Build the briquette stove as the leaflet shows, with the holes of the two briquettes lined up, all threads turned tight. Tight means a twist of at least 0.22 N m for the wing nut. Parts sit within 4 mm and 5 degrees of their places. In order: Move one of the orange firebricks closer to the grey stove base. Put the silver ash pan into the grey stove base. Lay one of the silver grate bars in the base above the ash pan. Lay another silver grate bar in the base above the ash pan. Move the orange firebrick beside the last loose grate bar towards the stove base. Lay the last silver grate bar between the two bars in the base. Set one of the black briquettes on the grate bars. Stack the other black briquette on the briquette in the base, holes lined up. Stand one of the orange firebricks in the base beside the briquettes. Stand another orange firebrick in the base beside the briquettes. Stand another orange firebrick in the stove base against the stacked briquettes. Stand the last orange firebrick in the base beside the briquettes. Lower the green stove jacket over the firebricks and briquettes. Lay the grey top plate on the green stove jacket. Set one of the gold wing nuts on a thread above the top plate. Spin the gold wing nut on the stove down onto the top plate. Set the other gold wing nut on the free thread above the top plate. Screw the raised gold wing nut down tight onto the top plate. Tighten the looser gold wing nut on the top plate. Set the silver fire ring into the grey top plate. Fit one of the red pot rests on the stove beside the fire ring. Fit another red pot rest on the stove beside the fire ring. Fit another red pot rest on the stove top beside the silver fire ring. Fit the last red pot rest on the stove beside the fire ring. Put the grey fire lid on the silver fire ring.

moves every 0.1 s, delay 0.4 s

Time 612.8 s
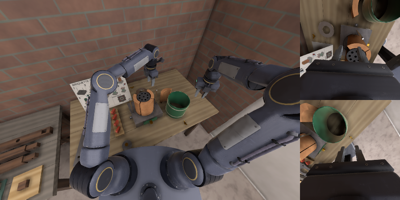C554 R580625349500600500595501469031e574535277 L505629385500600499544499410046e454572324

hold
hold
hold
R499499499 L498499499
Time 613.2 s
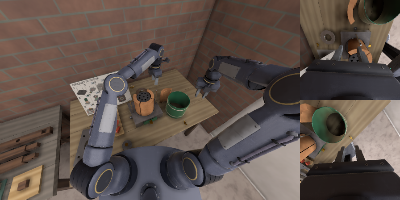C554 R580624349500600500595500468031e574535277 L510629388500600500534500406046e463577325

hold
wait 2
B502496500
B506485500
B512471500
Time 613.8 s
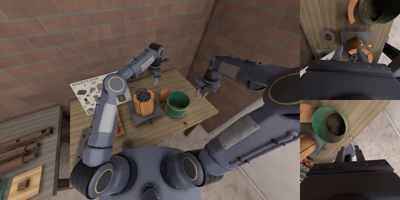C554 R580624349500600500595500468031e574535277 L510629388500600500534500406046e463577325

B517459500
B520453500
R501501500 B518457499
B515465499
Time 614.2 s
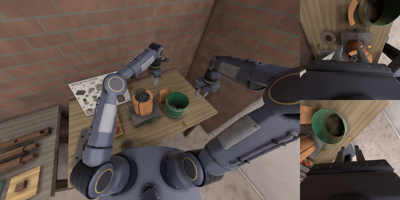C554 R580624349500600500595500468031e575535278 L510629388501600500534500406046e463577326

B509479500
hold
hold
hold
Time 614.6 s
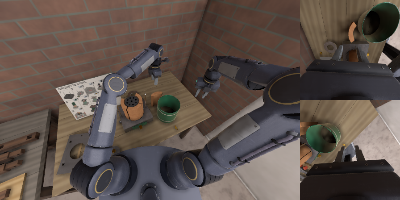C554 R580625349500600500595500468031e573535277 L510629387500600500534500406046e462577325

L501500499
hold
hold
hold
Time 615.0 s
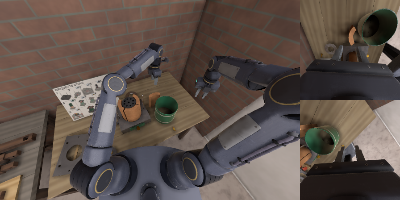C554 R580624349500600500595500469031e574535277 L510628388500600500534500406046e463576326

L500513499
L502528499
L503542498
L503547497
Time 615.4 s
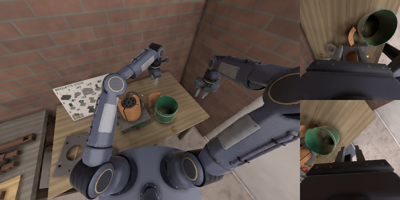C554 R580625349500600500595500468031e574535277 L510629388500600500534500406046e463576325

L501542498
L501530498
L500517499
hold
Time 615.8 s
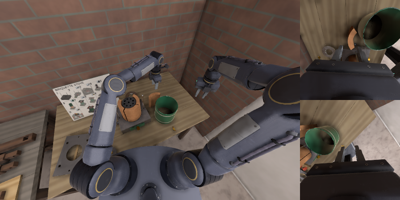C554 R580625349500600500595500468031e574535277 L511646387500600500534500406046e460581328

L500500499
hold
hold
L499507499500501500500
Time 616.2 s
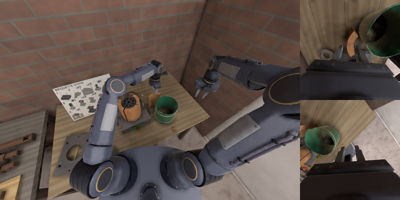C554 R580625349500600500595500468031e574535277 L511654387500600500534500406046e460584329

L499516498
L499519498500501500500
L499517499
L499510499
L499503499
hold
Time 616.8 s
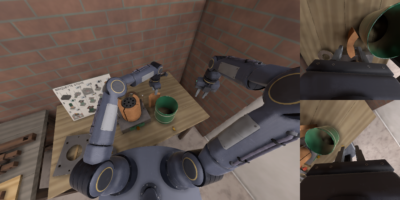C554 R580625349500600500595500468031e574535277 L511658387500600500534500406046e460586330

L499499499500500500460
L499499499500500500460
L500499499500500500460
L500499499501500500461
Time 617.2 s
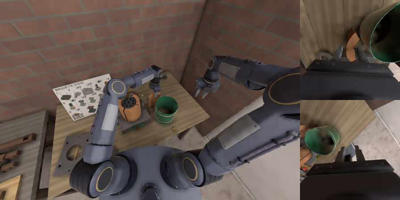C554 R580625349500600500595500468031e574535277 L511663387500600500533500406046e460588330

hold
hold
hold
hold
hold
